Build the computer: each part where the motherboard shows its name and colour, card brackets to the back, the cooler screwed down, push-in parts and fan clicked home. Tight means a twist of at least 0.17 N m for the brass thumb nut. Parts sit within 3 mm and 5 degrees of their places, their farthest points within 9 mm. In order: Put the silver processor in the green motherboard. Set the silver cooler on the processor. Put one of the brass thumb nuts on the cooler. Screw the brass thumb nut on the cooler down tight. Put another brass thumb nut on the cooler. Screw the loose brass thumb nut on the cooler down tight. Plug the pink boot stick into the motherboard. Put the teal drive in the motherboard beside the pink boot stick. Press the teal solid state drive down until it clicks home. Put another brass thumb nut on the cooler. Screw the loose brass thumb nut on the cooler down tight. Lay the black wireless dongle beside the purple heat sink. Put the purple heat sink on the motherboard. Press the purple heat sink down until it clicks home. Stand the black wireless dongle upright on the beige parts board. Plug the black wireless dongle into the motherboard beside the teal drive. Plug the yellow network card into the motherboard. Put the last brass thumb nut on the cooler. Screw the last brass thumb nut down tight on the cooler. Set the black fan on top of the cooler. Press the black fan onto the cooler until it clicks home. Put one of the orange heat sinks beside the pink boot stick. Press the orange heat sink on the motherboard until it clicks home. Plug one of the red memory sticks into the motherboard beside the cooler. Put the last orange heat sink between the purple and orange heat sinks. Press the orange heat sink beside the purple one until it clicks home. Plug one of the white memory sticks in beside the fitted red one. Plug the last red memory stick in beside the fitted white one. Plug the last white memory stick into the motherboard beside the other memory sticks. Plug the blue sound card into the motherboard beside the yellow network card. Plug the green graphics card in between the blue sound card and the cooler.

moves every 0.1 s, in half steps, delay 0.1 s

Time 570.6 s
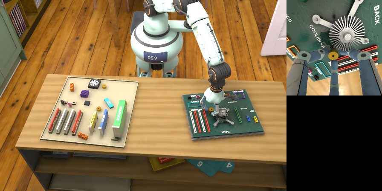C547 R572779482500600499426499433029t500478646i520512646m481512646e540670549

Rt500499500
Rt500499500i497498501m503498501
Ri497498501m503498501
Ri497498500m504498500
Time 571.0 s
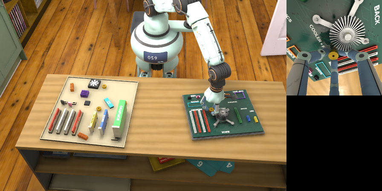C547 R572779482500600499426499433024t500478647i517510647m483510647e540670549

Ri495497500m501499500
Ri495497500
Rt500501500i499499500m502498499
Rt500509496i490494493m513493493
Rt500514494i484490489m519489489
